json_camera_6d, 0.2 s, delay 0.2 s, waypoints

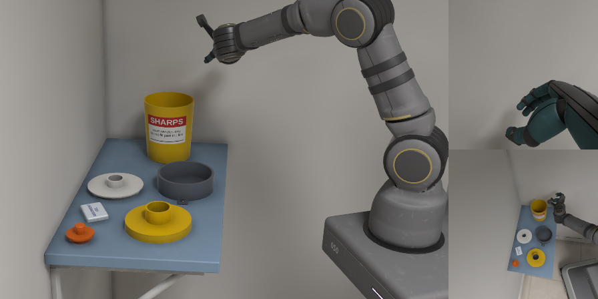R -23 -219 1529, -56 25 79, 72 -31 62, 29, tips 13 19 104, 18 61 105, 3 60 105. Base. Camera 652, 4 -92 -39
{"arm": {"position": [-0.023, -0.219, 1.529], "rotation": [-0.400, -0.917, 0.003, 0.722, -0.313, 0.617], "gripper": 0.029, "thumb": [0.013, 0.019, 0.104], "index": [0.018, 0.061, 0.105], "middle": [0.003, 0.060, 0.105]}, "base": [0.000, 0.000, 0.000]}

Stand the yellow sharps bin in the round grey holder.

{"arm": {"position": [-0.100, -0.184, 1.578], "rotation": [-0.433, -0.900, 0.050, 0.650, -0.274, 0.709], "gripper": 0.031, "thumb": [0.013, 0.018, 0.104], "index": [0.018, 0.061, 0.105], "middle": [0.003, 0.061, 0.105]}, "base": [0.000, 0.000, 0.000]}
